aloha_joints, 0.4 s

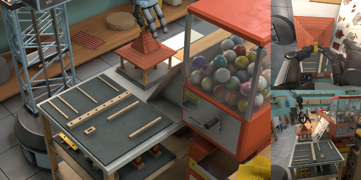R joints -27 26 -18 112 11 39 4, 660 127 1104, 7 0 -100, 100 -2 7, 6, tips 0 -16 175, 30 96 176, 0 12 177, -30 96 176. Torso joints 621. Camera 1872 -1013 2041, -59 52 -62, 68 74 -2
[-0.469, 0.462, -0.312, 1.962, 0.196, 0.677, 0.068, 0.04, 0.000, -0.016, 0.175, 0.030, 0.096, 0.176, 0.000, 0.012, 0.177, -0.030, 0.096, 0.176, 0.621]

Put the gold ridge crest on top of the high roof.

[-0.466, 0.468, -0.309, 1.966, 0.199, 0.667, 0.064, 0.00, 0.000, -0.001, 0.169, 0.030, 0.095, 0.176, 0.000, -0.013, 0.165, -0.030, 0.096, 0.176, 0.621]
